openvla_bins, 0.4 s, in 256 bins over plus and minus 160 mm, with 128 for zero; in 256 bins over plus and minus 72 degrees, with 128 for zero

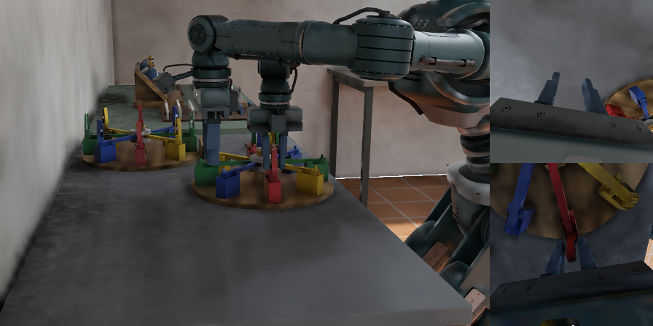R 62 1 1353, 0 97 24, 99 -3 15, 23. L -59 -14 1108, -1 97 24, -19 -24 95, 40. Base. Camera 427, 0 -97 -24

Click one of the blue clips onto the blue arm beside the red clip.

128 95 125 128 128 128 52 128 128 128 128 128 128 94 128 128 128
